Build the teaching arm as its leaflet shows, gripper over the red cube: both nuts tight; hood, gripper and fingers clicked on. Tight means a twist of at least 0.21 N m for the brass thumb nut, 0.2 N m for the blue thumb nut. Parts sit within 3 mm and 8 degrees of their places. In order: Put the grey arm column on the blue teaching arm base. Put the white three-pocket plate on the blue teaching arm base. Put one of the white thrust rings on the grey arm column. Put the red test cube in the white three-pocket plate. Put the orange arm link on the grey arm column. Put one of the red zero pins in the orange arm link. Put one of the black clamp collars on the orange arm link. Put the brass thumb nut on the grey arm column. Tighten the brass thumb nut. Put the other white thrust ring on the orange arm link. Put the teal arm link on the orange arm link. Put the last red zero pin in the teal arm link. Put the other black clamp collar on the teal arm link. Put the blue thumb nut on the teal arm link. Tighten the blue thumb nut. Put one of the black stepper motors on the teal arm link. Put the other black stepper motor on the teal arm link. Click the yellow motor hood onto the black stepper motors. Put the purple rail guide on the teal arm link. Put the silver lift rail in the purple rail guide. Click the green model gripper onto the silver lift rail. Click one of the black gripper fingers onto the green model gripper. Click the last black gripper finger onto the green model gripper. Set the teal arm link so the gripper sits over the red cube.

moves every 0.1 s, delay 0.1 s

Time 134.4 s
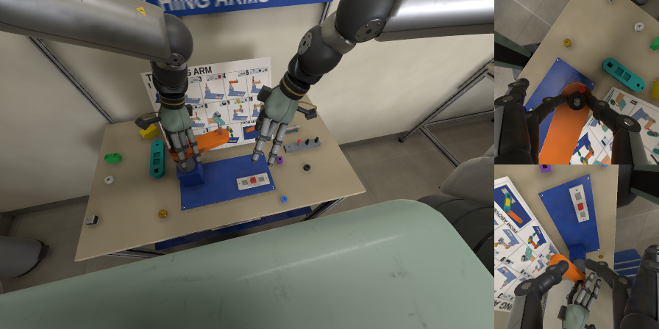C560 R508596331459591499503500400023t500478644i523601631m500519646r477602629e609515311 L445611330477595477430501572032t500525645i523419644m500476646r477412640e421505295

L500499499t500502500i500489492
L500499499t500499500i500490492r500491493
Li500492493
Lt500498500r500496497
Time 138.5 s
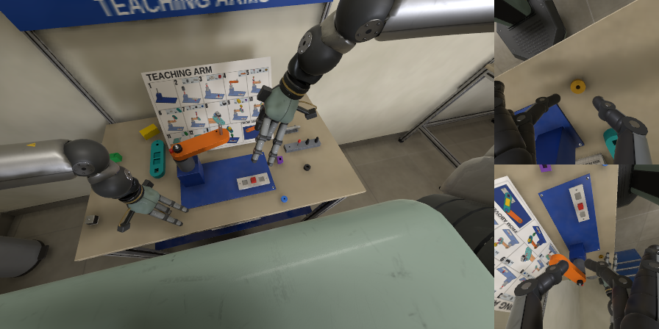C560 R508595331459591499503500400023t500478644i523601631m500519646r477602629e609514311 L422652292500600500404499529050t500534645i523398629m500467646r477399631e365545263

L499519498500500499500
L499518498
L499514499500500500500
L500509499
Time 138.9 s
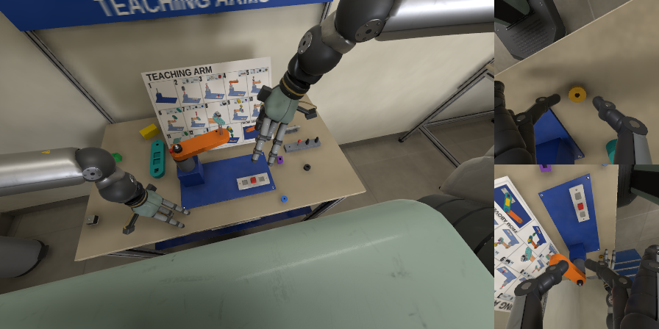C560 R508595331459591499503500400023t500478644i523601631m500519646r477602629e609514311 L422659292500600500404500529050t500534645i523398629m500467646r477399631e365550263

L501507499
hold
hold
Lt500498500m500502500r500498498
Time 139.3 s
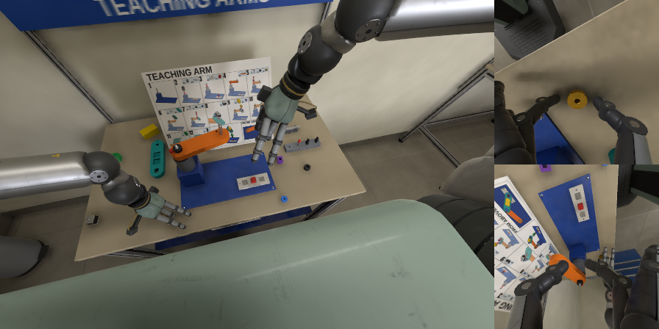C560 R508595331459591499503500400023t500478644i523601631m500519646r477602629e609514311 L422663292500600500404500529050t500534645i523398629m500467646r477399631e366552264

Lt500495500m500505500
hold
Lt500495500m500505500
Lt500495500m500505500
Lt500495500m500505500
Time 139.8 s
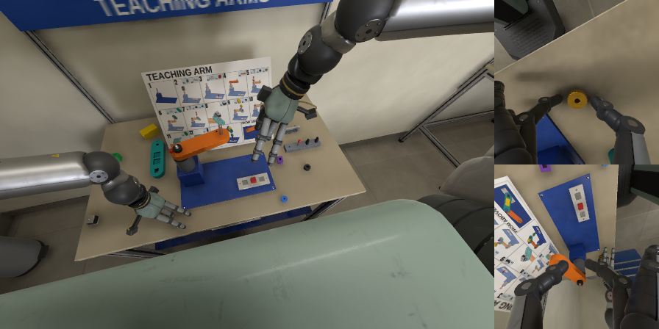C560 R508595331459591499503500400023t500478644i523601631m500519646r477602629e609514311 L422662292500600500404500529041t500530645i523398629m500471646r477400632e366552264

Lt500495500m500505500
Lt500495500m500505500
Lt500495500m500505500
Lt500495500m500505500
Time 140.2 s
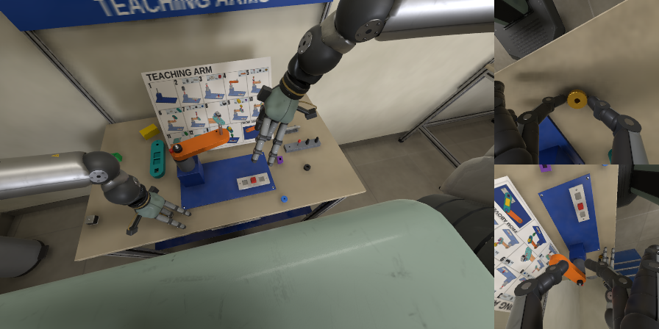C560 R508595331459591499503500400023t500478644i523601631m500519646r477602629e609514311 L422662292500600500404500529030t500525645i523398629m500477646r477400632e366552264

Lt500497499m500504499
Lt500491497i500502502m500513495r500500499
Lt500486494i500504504m500522491r500503503
Lt500484494i500506505m500524490r500506505
Lt500484494i500506505r500506504
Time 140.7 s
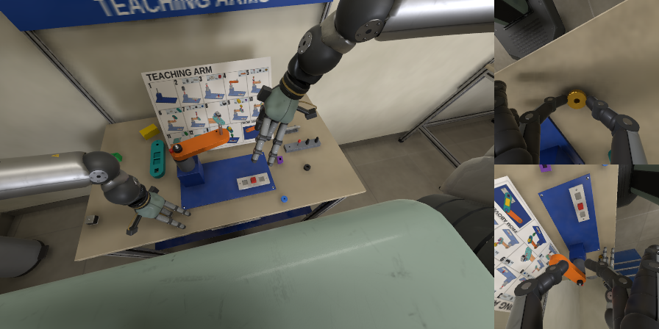C560 R508595331459591499503500400023t500478644i523601631m500519646r477602629e609514311 L422663292500600500404500529025t500522645i523400631m500479646r477403634e366552264

L500496499i500506505m500524490r500506504
L500491499i500507505r500505503
L501487499i500507505r500507504
L501485499i500507504r500507504
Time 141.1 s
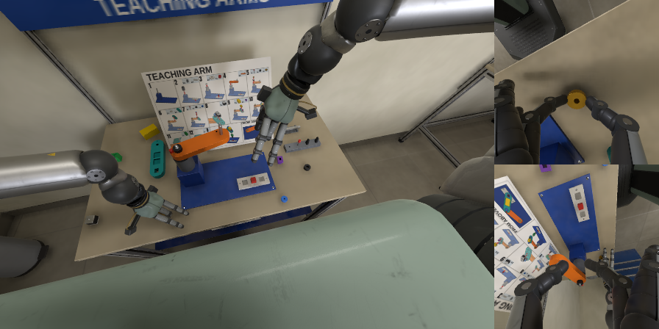C560 R508595331459591499503500400023t500478644i523601631m500519646r477602629e609514311 L422660292500600500404500529025t500522644i523407637m500479646r477410639e365551263

L500486499i500507504r500507504e500490500
L500489499i500507504r500506503
L501494499i500507504r500505503
Li500507504r500504502
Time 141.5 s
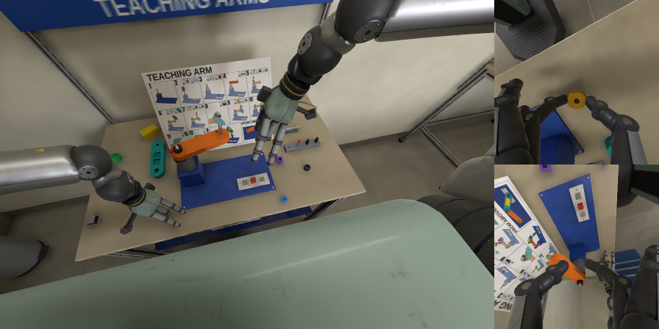C560 R508596331459591499503500400023t500478644i523601631m500519646r477602629e609514311 L422655292500600500404500529025t500522644i523415642m500479646r477418643e365548262

hold
hold
L501494501
L503487504r500502500
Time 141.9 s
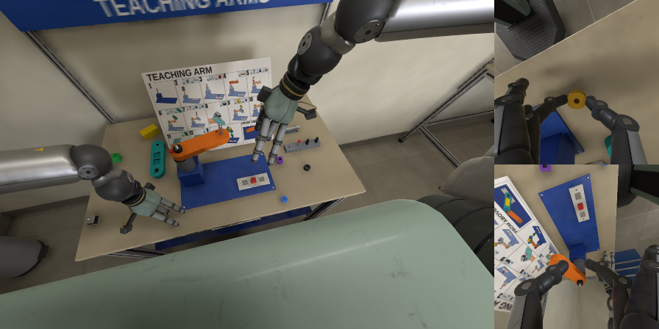C560 R508596331459591499503500400023t500478644i523601631m500519646r477602629e609514311 L422655292500600500404500529025t500522644i523421645m500479646r477421645e365547262

L505478507
L507470509500500499500
L510461513
L511454516499500499500e509472508
